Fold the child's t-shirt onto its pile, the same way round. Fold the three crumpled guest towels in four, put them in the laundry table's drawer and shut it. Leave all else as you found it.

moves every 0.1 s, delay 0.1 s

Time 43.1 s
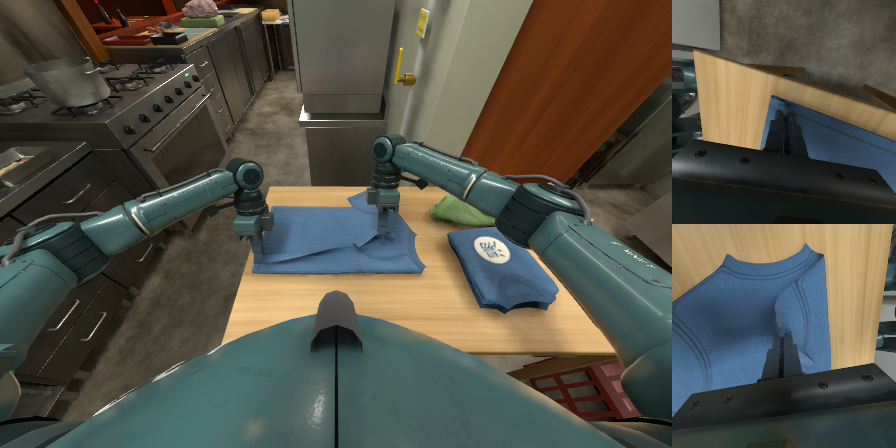C549 R533624344501592461500461408003e576566305 L453628326501592461500539592004e404573291 E500549

R500511503498500500500 L500504501498500500500
R500511502498500500500 L500503500498500500500
R500509501498500500500 L500503500498500500500
R500505500
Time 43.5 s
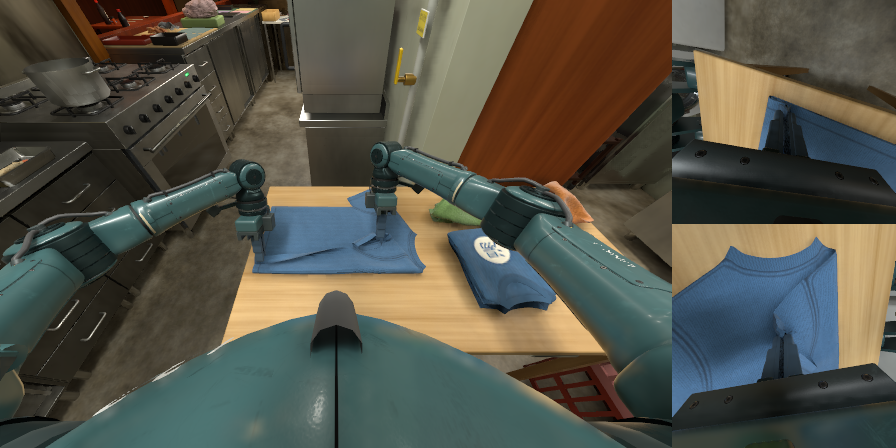C549 R534629345501591458500458409003e572568305 L453630326501591458500542591004e406574292 E500549

R500501500
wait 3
R500500500
R500499499
R500496498 L500498499
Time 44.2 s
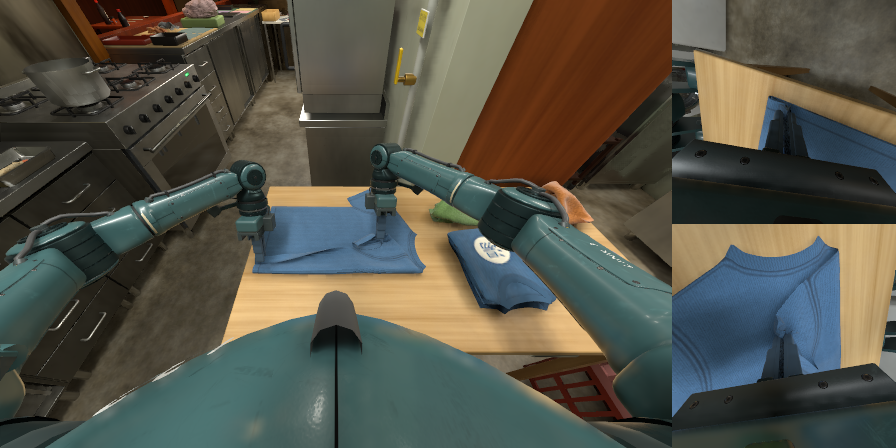C549 R534629345501591458500458409003e572568305 L453630326501591458500542591004e406574292 E500549

R500493497 L500497498
R501491496 L500496498e497494501
R501490495 L500496497e497492502
R500490494 L500496497e497494501
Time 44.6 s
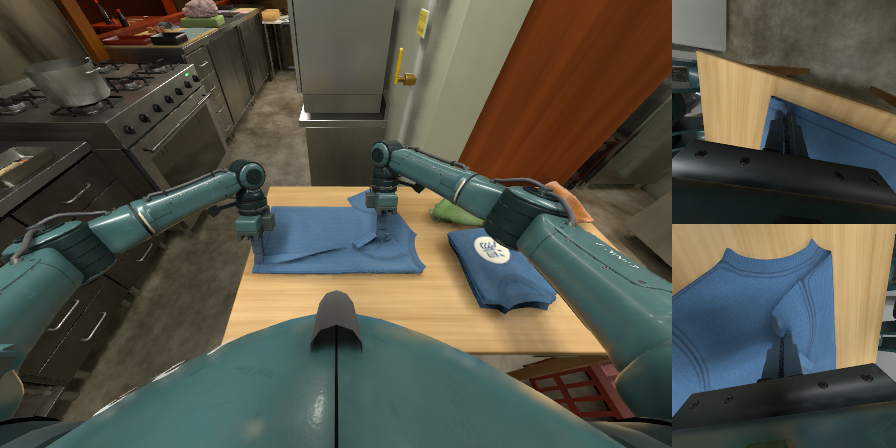C549 R534626344500591458500458409003e575567305 L453628326501591458500542591004e405572292 E500549

R500490492 L499497496500500501500e497496500
R500490491 L500496496e497496500
R500490491 L501496495
R500490491e510494499 L500497495
